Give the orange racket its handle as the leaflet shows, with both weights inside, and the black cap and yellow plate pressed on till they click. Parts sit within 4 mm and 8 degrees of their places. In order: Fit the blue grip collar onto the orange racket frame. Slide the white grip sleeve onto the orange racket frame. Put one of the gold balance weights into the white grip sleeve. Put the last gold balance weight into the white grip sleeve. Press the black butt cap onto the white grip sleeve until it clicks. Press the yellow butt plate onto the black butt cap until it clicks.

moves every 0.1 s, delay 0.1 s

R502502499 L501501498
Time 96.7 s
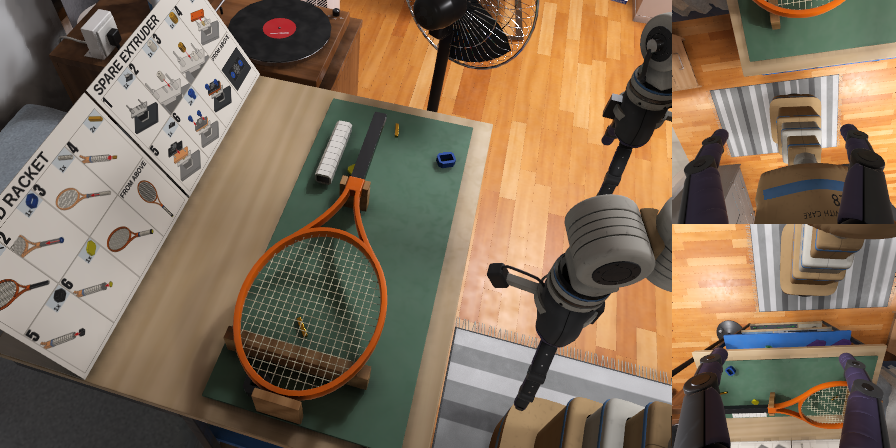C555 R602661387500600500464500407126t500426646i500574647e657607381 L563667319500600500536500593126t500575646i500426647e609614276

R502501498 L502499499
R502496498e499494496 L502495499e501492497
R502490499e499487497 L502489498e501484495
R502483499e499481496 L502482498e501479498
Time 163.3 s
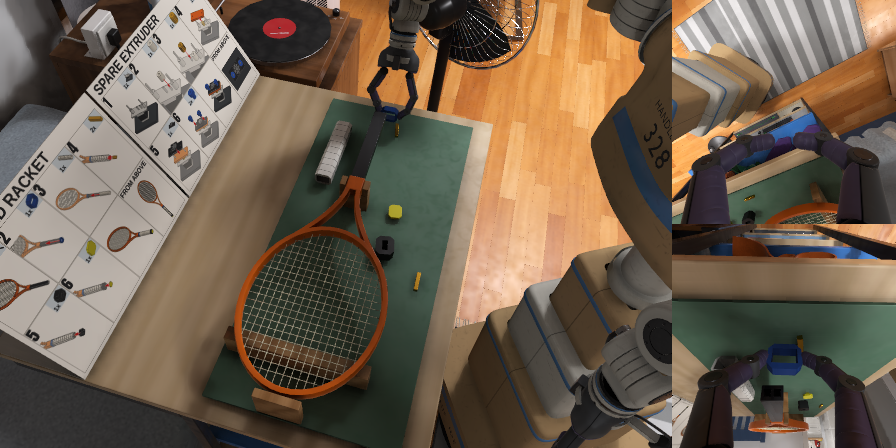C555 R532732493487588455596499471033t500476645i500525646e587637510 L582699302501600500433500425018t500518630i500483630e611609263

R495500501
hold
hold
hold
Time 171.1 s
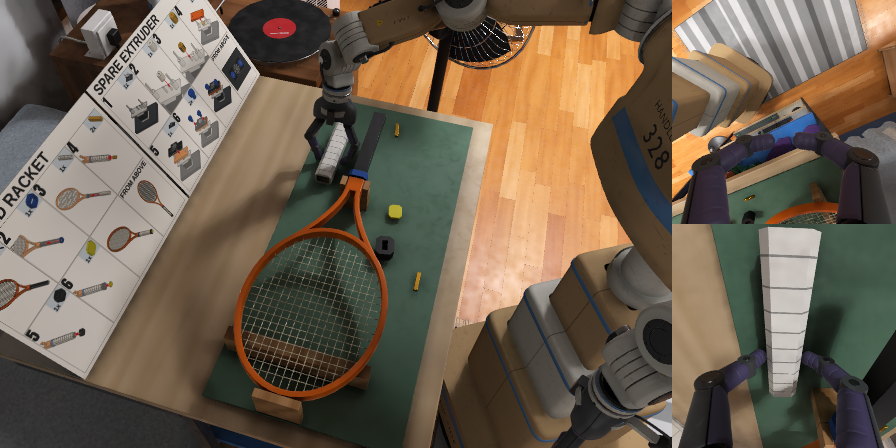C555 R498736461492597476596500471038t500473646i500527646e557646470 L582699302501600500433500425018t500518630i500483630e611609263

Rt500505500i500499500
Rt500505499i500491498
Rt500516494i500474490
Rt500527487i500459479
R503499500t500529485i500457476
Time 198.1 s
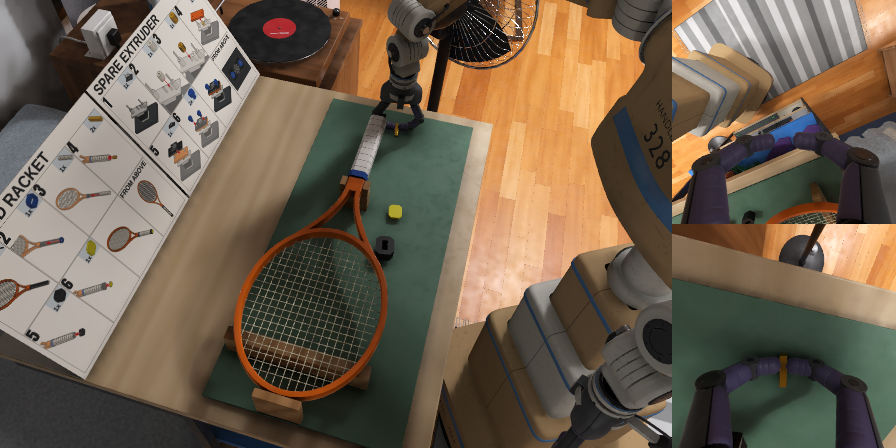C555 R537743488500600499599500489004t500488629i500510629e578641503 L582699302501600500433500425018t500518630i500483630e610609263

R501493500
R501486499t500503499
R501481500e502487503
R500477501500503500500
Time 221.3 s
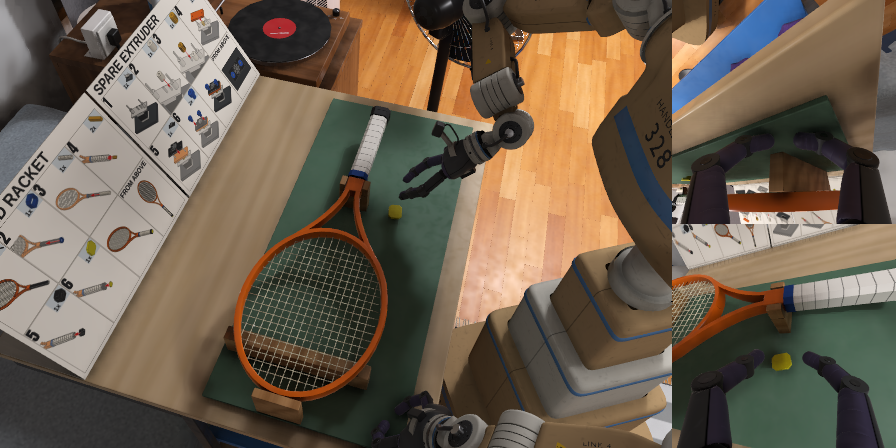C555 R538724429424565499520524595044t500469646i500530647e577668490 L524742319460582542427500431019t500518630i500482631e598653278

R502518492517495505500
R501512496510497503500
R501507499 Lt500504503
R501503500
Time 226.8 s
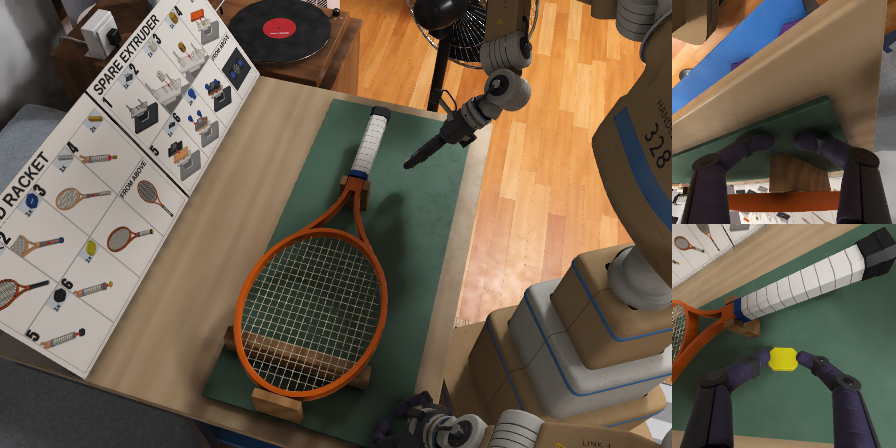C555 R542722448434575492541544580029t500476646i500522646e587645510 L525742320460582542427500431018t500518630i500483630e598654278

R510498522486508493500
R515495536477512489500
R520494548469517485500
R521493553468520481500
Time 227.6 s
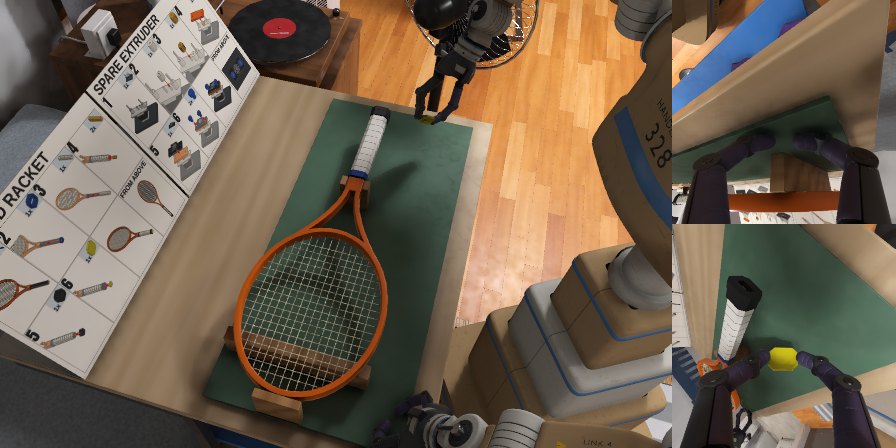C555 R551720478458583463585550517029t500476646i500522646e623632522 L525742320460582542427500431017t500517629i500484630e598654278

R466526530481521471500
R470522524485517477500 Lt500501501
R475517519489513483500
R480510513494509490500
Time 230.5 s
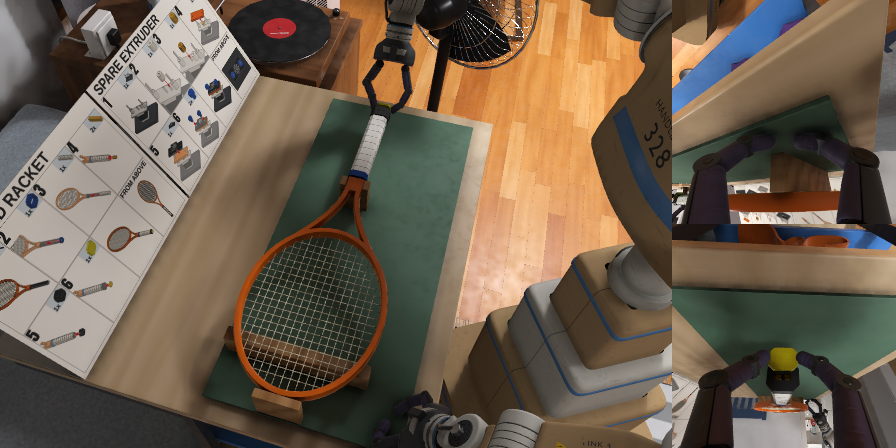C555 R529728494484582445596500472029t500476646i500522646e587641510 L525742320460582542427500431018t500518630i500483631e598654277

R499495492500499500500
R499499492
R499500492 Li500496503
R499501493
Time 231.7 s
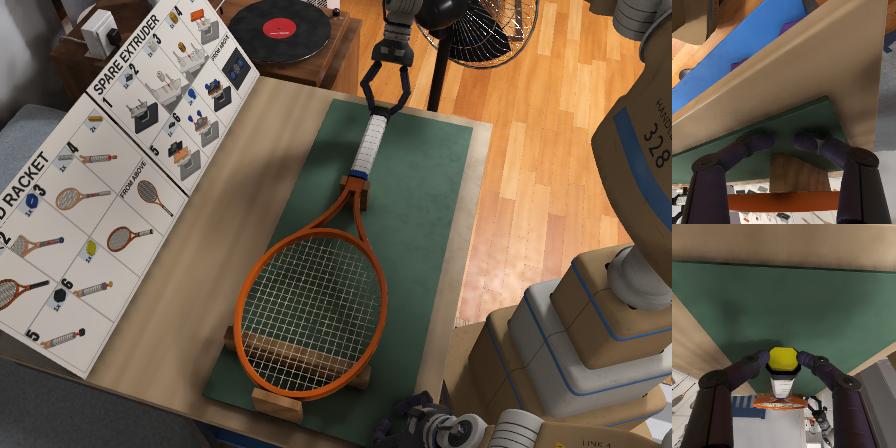C555 R528725489484582445596500472030t500475646i500522647e587640510 L525742320460582542427500431018t500517630i500483630e598654277

Rt500493500i500508500
hold
Rt500498500i500504500 Li500496504
hold
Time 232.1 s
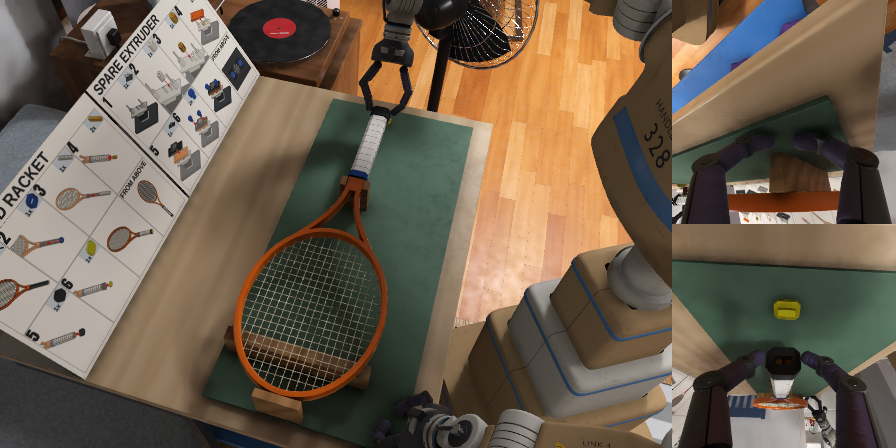C555 R528725489484582445596500472044t500469646i500530647e587640510 L525742320460582542427500431018t500517630i500483630e598654277

R504501501
R508501505
R514501505
R520500500
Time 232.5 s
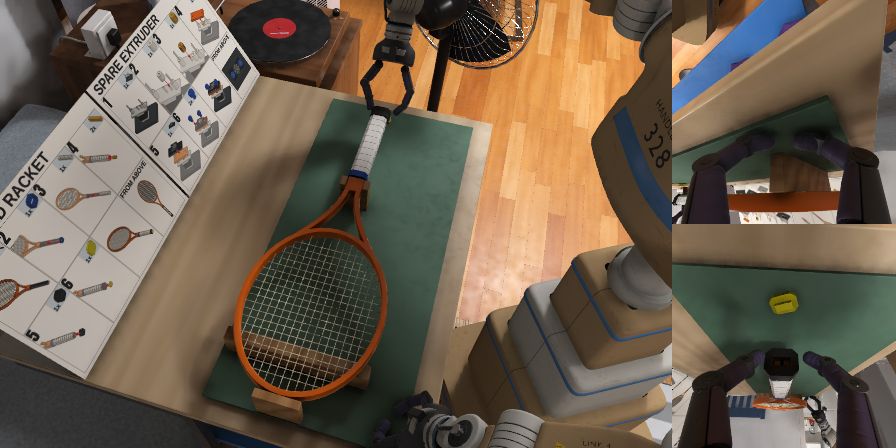C555 R529725490484582445596500472044t500469646i500530647e588640511 L525742320460582542427500431018t500517630i500483630e598654277

R519500494
R511500491
R503500491 Lt500504503i500495504
R500500491
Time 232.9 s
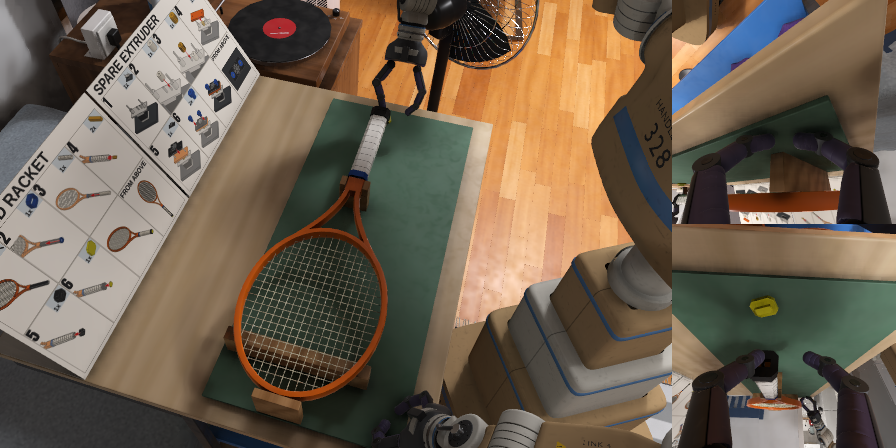C555 R535725489484582446596500472044t500469646i500530647e595638515 L525742320460582542427500431018t500517630i500483631e598654277

R499501491
R498501491
R499500493
R500500495
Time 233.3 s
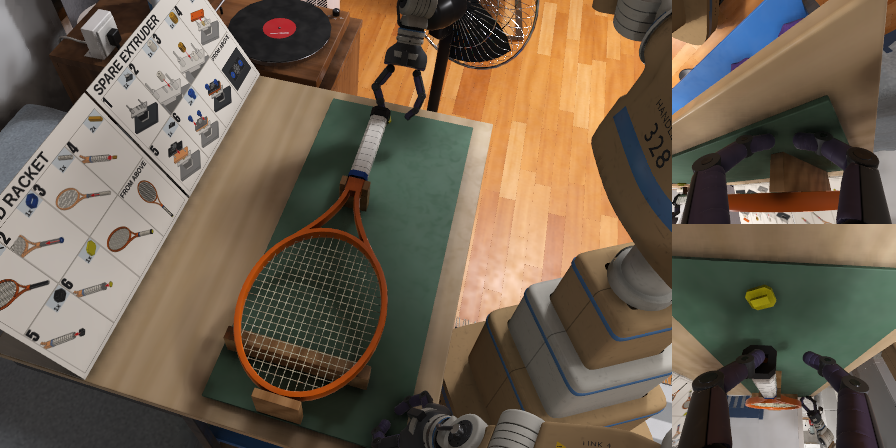C555 R535725486484582446596500472044t500470646i500530647e595638514 L525742320460582542427500431018t500517630i500483631e598654277

hold
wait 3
R499501495
R499501494
R499500492t500499501
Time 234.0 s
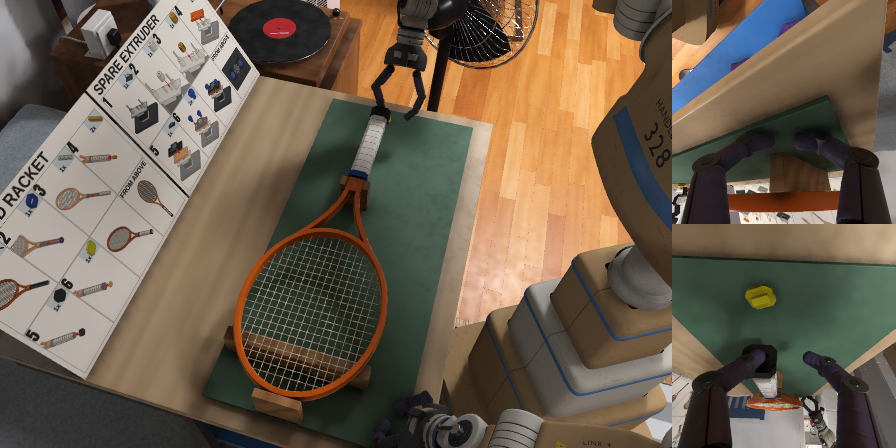C555 R535725485484583446596500471043t500470646i500530647e595638515 L525742320460582542427500431018t500517630i500483631e598654277

R499500492
R499501492
Lt500505502
R499501492
Rt500498501
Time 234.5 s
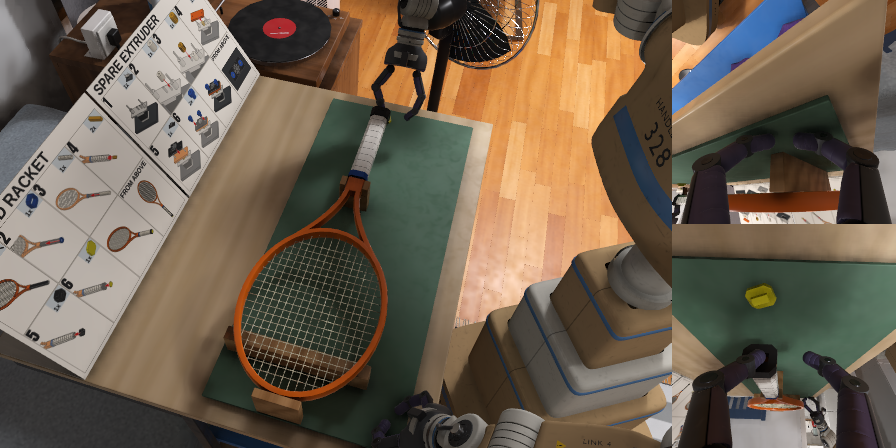C555 R535725485483583446595500470043t500470646i500530647e595638515 L525742320460582542427500431019t500518630i500483631e598654278

Lt500504502
Lt500503502i500494504
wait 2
R501501501 Lt500502502
R503501509t500497502
R504501517t500498501
R504502520t500500499 Lt500502502
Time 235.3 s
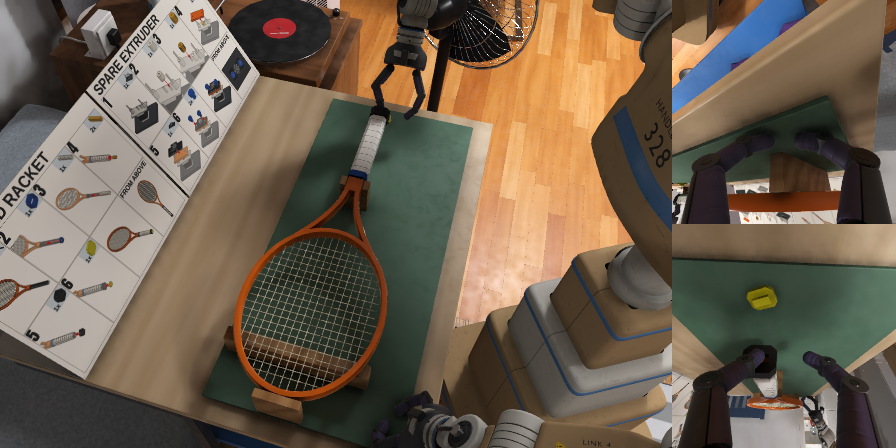C555 R535725487484582446596500472045t500468647i500530647e595638514 L524742319460582542427500431019t500518630i500482631e598654277

R500504520500499500500t500502499
R495507518501497500500t500500499i500501500e480501490
R492509515502491499500
R490510511502485500500 Li500496504
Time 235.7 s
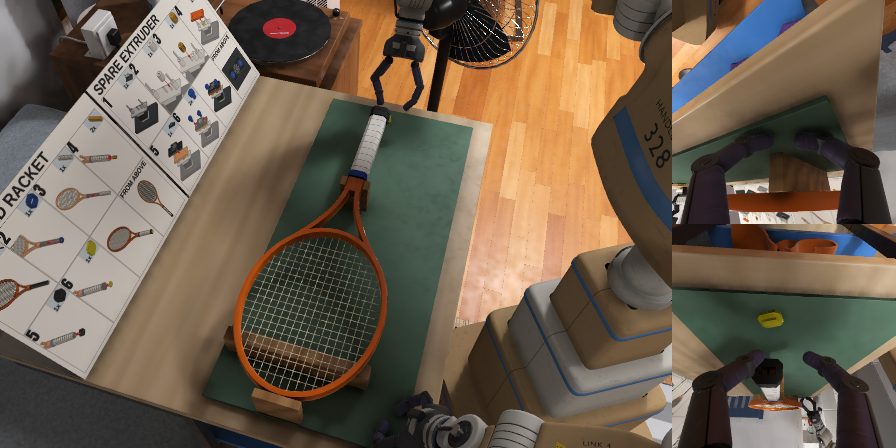C555 R534727495485582445597500474045t500469646i500530647e591639512 L524742319460582542428500431019t500518630i500482631e598654277

R490509507503482500500
R491507505503482500500 Lt500501502
R493504502503486501500
R497504500502491500500
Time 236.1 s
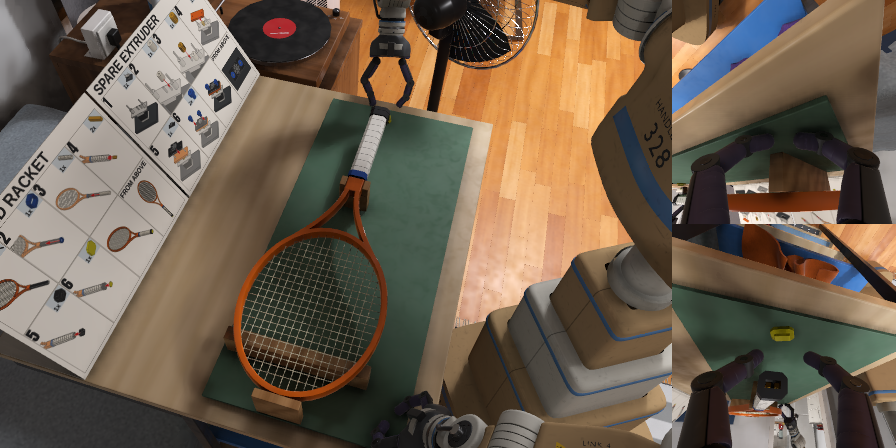C555 R530730499499584446600500497046t500468646i500531647e574646498 L524742319460582542427500431019t500518630i500482631e598654277

R500502500501496500500 Lt500501501i500497503
Li500497503
hold
hold
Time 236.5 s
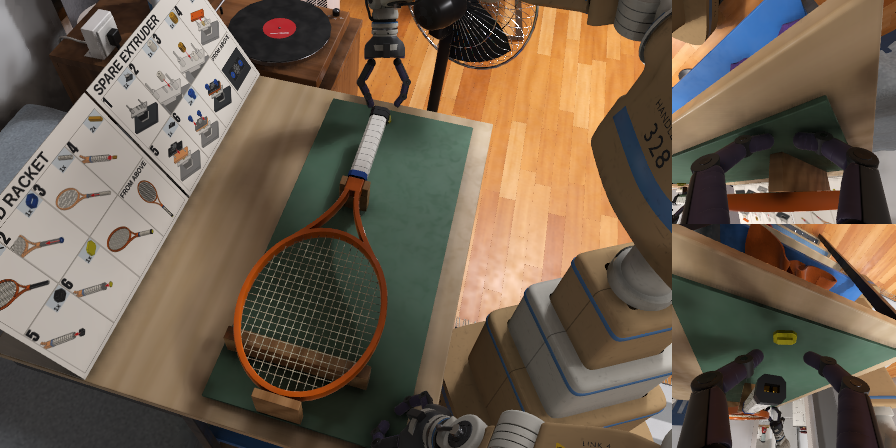C555 R529731500503585447600500506046t500468646i500531647e571649495 L524742319460582542427500431019t500518630i500482631e598653277

Li500498503
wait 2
R502507497500502500500
R502513495500504500500
R502516494500504501500
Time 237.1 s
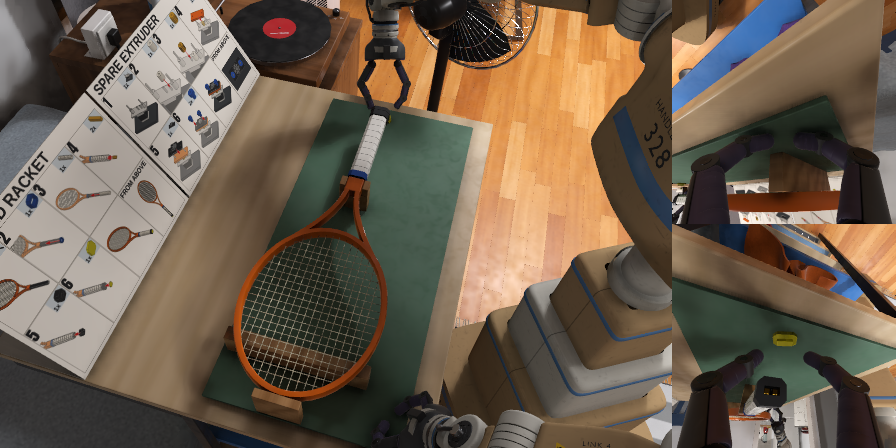C555 R530732499502585447600500504046t500468646i500531647e571649495 L524742319460582542427500431019t500518630i500482631e598654277

R502514495 Li500499503
R502513495
R501512495
R501508497
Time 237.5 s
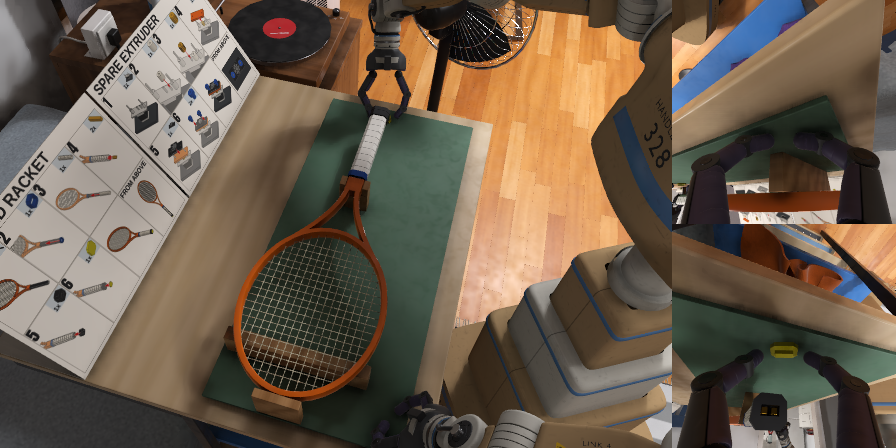C555 R530738497500585447600500501046t500468646i500531646e573653495 L524742319460582542427500431019t500518630i500482631e598654277

R500505498 Lt500499500
Rt500501500
hold
hold
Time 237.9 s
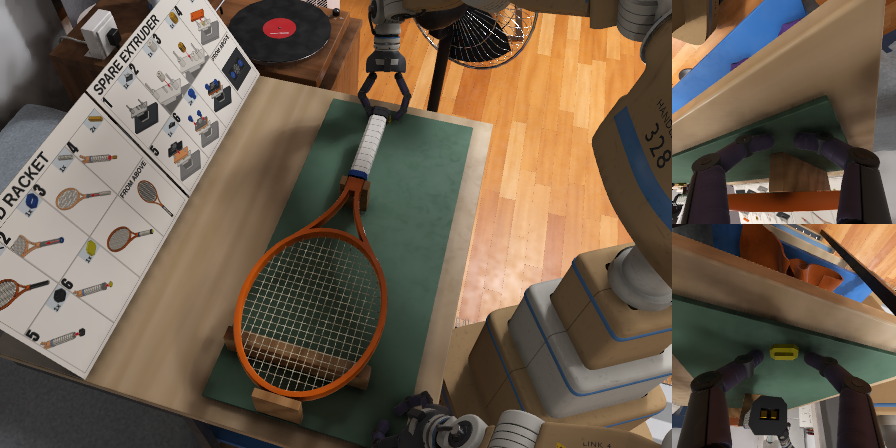C555 R530738497500585447600500501047t500468646i500531646e572653494 L524742319460582542427500431019t500518630i500483631e598654278

R501503498
R500502498t500505500i500496501
hold
Rt500505500
R500502498t500505500i500495500
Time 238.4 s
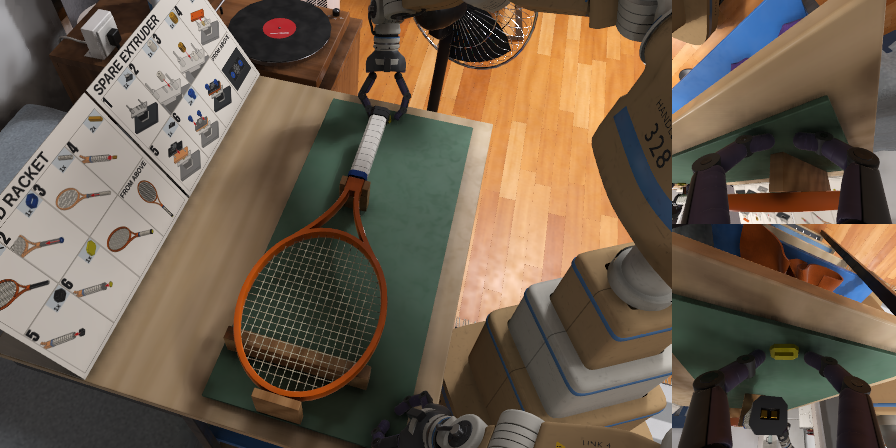C555 R530738497500585447600500501043t500471646i500531647e572653494 L524742319460582542427500431019t500518630i500483631e598654278

Rt500505500i500495500
Rt500505500 Lt500499500
Rt500505500i500499500
Rt500505500
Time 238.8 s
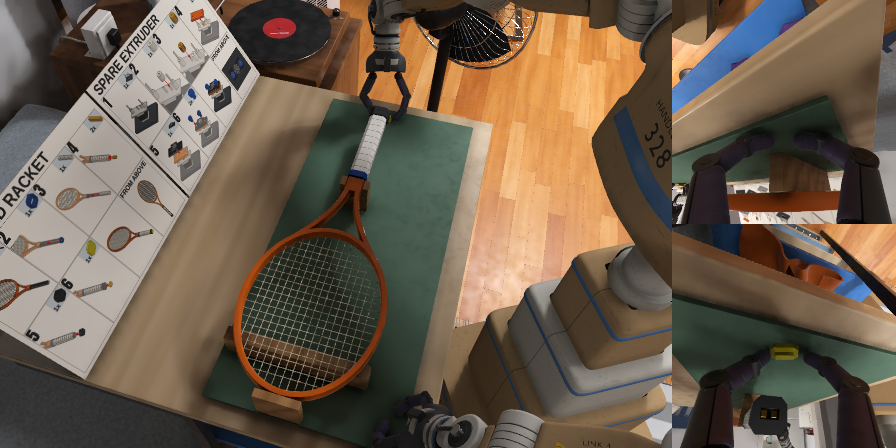C555 R530738497501585447600500501037t500477646i500530647e572653494 L524742319460582542427500431018t500518630i500483631e598654278

Rt500505500
Rt500505500i500499500
Rt500506500i500499500
Rt500506500 Li500499502
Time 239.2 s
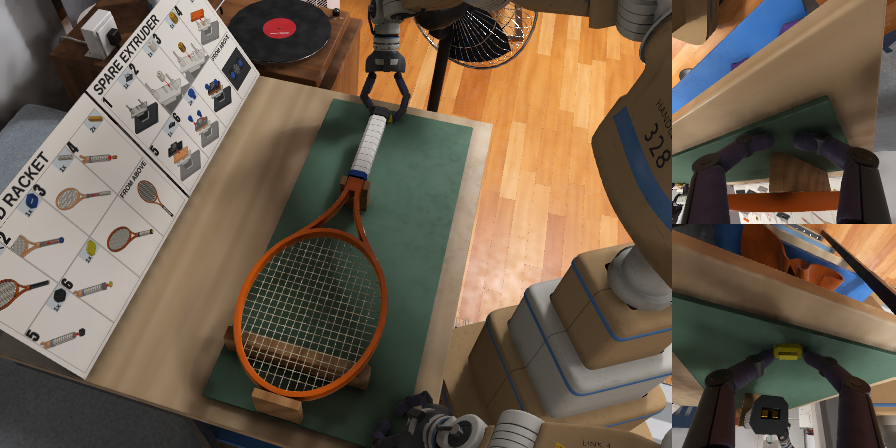C555 R529738497500585447600501501034t500481646i500531647e572653494 L524742319460582542427500431018t500517630i500483631e598654278

Rt500506499i500499500
Rt500507499
Rt500507499
Rt500502499
Rt500504498i500494499
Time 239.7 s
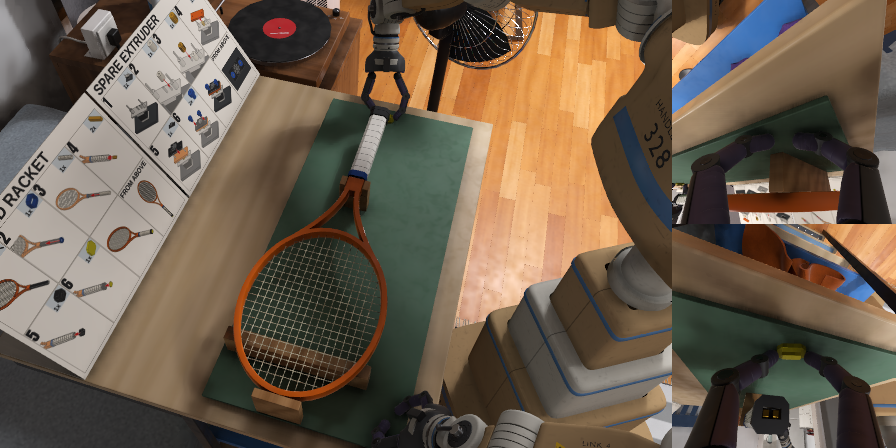C555 R529738497500585447600501501029t500486647i500531647e573653495 L524742319460582542427500431018t500517629i500483630e598654278

Rt500505498i500492499
Ri500493499
R502499499 Lt500501501i500500503
R502497499i500493499
R503494498
R505492498t500504499i500495499
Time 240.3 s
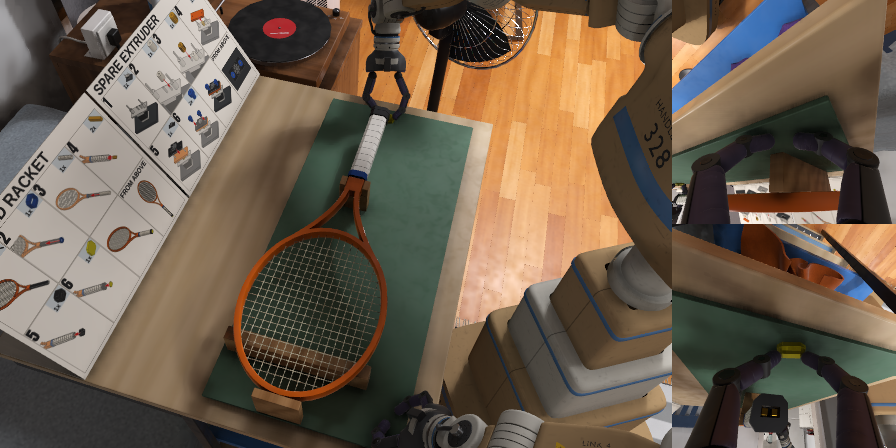C555 R530738497500585447600501501021t500490645i500527646e573652495 L524742320460582542427500431018t500517630i500483630e598654277

R507489496t500502500i500498500 Li500499503
R508489496t500502500i500498500
R506493496t500501501i500498501
Rt500502501
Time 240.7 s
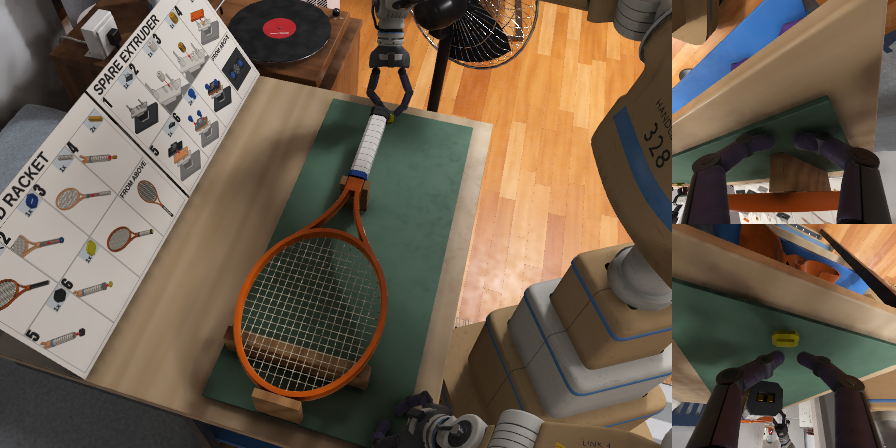C555 R532734496500585447600501501014t500492645i500523645e575645500 L525742320460582542427500431018t500518630i500483630e598654277

Rt500503501i500497501
R502501499i500496501
Rt500501500i500496500
Ri500495500
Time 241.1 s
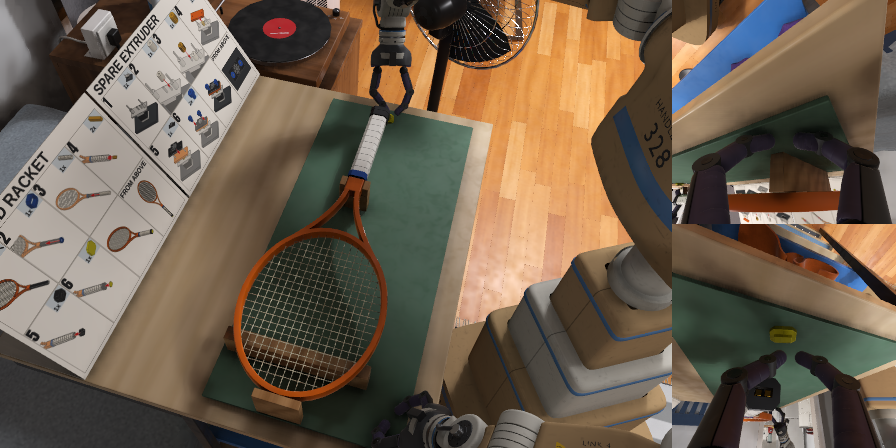C555 R532733495500585447600501501008t500495646i500520647e576645500 L525742320460582542427500431018t500518630i500483630e598654277

Ri500495500 L501501499500500500500t500500501
Ri500495500
Ri500495500
Ri500495500
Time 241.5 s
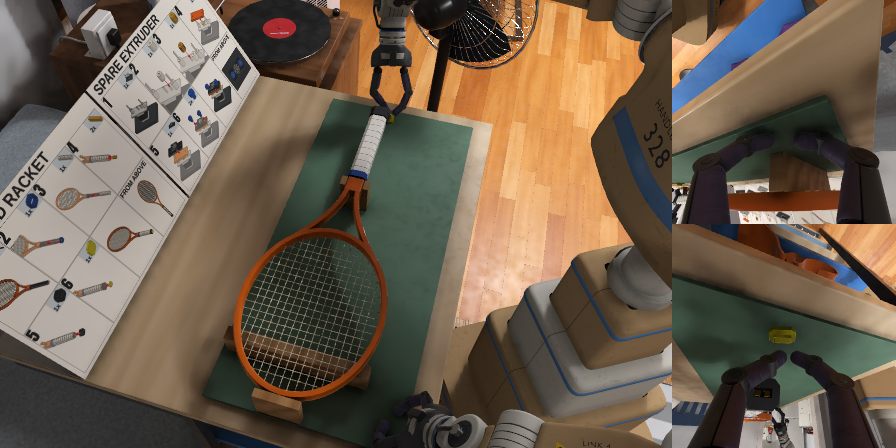C555 R532733495500585447600501501002t500495646i500514647e576645501 L524742319461582542427500431018t500518630i500483631e598653277

Ri500495500
Rt500498500i500497500 L501502500
R501501499505500500500t500483500i500510500 Li500499501
R501501498512500500500t500481500i500519500
